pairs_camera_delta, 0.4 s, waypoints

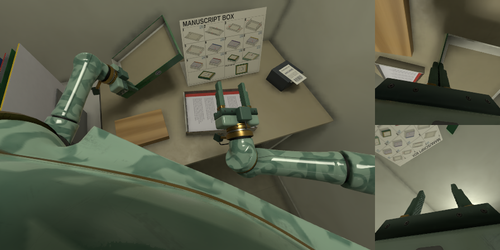R 125 -110 464, -10 -96 24, -96 3 -29, 66. L -236 -163 710, 43 16 89, -35 -88 33, 1. Base. Camera 1477, 0 -45 -89

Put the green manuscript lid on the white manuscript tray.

R: position x=+0 y=+0 z=+0 | L: position x=+81 y=-31 z=-61 rotation rx=+14.0 ry=+19.1 rz=-10.7 grip=-1 | base forward=+0 left=+0 turn_left=+0.0
